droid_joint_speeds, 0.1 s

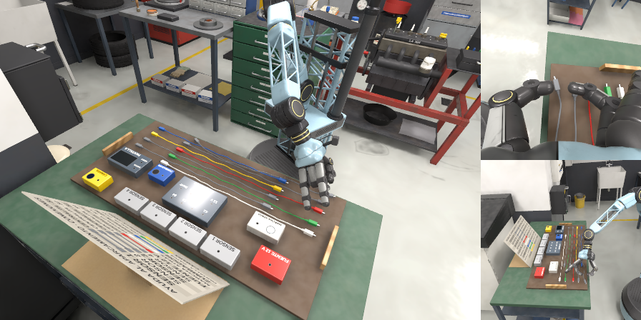R joints -6 28 45 102 33 40 -7, 487 599 66, -21 69 -70, 90 41 13, 23, tips 0 -24 158, 30 124 157, 0 22 161, -30 125 157. Torso joints 242. Base. Camera 1078 890 704, -44 -58 -68, -83 56 5

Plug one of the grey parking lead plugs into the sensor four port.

[-0.02, 0.07, 0.01, 0.18, 0.07, -0.35, -0.08, 0.85, 0.000, 0.000, 0.000, 0.000, 0.000, 0.000, 0.000, 0.000, 0.000, 0.000, 0.000, 0.000, 0.000, 0.000, 0.000, 0.00]
